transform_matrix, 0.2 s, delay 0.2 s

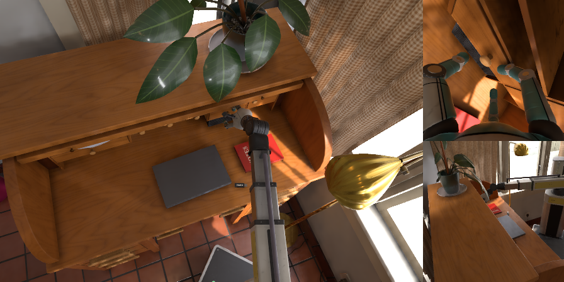R 461 -706 135, 51 -51 -69, -37 -86 36, 70, tips 0 -56 147, 11 10 146, -50 29 147. Camera 327 -17 1254, 13 -41 -90, -90 -43 6
matrix: 0.776 -0.369 0.511 0.461 -0.072 -0.858 -0.509 -0.706 0.626 0.359 -0.692 0.135; gripper: 0.070; thumb: 0.000 -0.056 0.147; index: 0.011 0.010 0.146; middle: -0.050 0.029 0.147

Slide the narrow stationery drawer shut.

matrix: 0.775 -0.370 0.512 0.458 -0.074 -0.858 -0.509 -0.704 0.627 0.357 -0.692 0.135; gripper: 0.079; thumb: 0.000 -0.050 0.147; index: 0.045 0.026 0.146; middle: -0.043 0.025 0.147
